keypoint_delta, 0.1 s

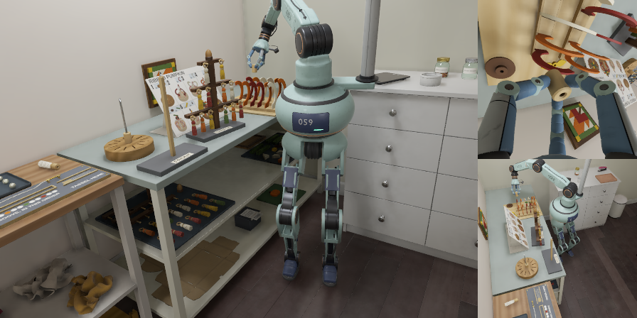R 67 319 2004, -38 85 -37, -61 -52 -60, 25, tips 0 -20 146, 18 10 146, -17 10 146. Base. Camera 1283, -3 40 92, 100 7 0

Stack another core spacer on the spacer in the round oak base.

R471470463490493492507509510t500512495i485492492m515492492 B500500500
